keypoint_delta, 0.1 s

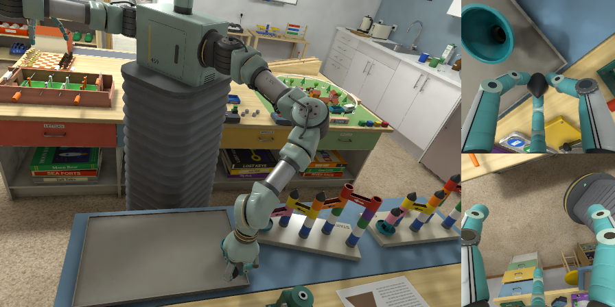R -709 409 1274, 0 100 0, 86 0 -51, 142, tips 0 -82 147, 71 41 147, -71 41 147. L 137 721 500, -1 100 0, 100 1 0, 25, tips 0 20 146, 18 -10 146, -18 -10 146. Base. Camera 777, 10 55 83, 98 -17 0

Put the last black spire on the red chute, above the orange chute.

R500500501 L545452528484501501514501501t500479489i475515484m525515484 B500500500
